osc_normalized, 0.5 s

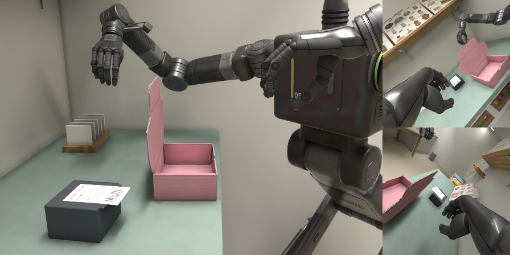R 479 -384 1061, 14 13 -98, 52 83 18, 22, tips 15 28 125, 21 65 126, 4 66 125, -12 66 121, -28 68 109. L 418 167 1094, 21 -37 -91, -45 78 -42, 30, tips 15 -24 124, 21 -69 125, 4 -69 125, -12 -70 122, -27 -72 109. Base. Camera 870 524 1200, -57 -78 -28, -81 59 -1

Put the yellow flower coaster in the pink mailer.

[0.147, -0.644, -0.364, -0.206, 0.010, -0.070, 0.54, 0.000, 0.000, 0.000, 0.000, 0.000, 0.000, 0.000, 0.000, 0.000, 0.000, 0.000, 0.000, 0.000, 0.000, 0.000, 0.000, 0.000, 0.000, 0.000, 0.000, 0.000, 0.37, 0.000, 0.000, 0.000, 0.000, 0.000, 0.000, 0.000, 0.000, 0.000, 0.000, 0.000, 0.000, 0.000, 0.000, 0.000, 0.000, 0.000, 0.000]
